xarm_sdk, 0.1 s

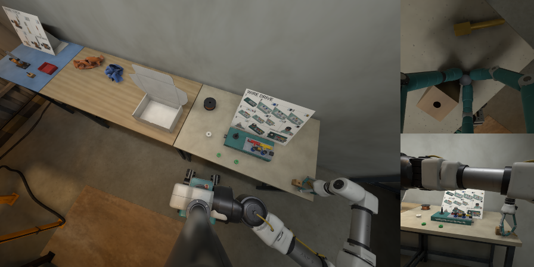R 212 -639 14, 0 0 -100, -100 -2 0, 13, tips 0 -14 199, 9 5 198, -11 7 199. Base. Camera 89 0 955, 35 8 -93, 21 -98 -1
arm.set_servo_cartesian([212.3, -639.2, 14.0, -179.7, 0.1, -89.0])
arm.set_gripper_position(62)
arm.move_thumb(0.0, -14.3, 198.5)
arm.move_index(9.1, 5.2, 198.1)
arm.move_middle(-11.4, 7.2, 198.9)
base.move(0.0, 0.0, 0.0)

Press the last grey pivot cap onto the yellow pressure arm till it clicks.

arm.set_servo_cartesian([212.5, -639.4, 20.6, -179.7, 0.1, -89.0])
arm.set_gripper_position(0)
arm.move_thumb(0.0, -9.4, 197.1)
arm.move_index(5.2, 3.2, 196.2)
arm.move_middle(-4.5, 2.4, 196.1)
base.move(0.0, -0.1, 0.0)
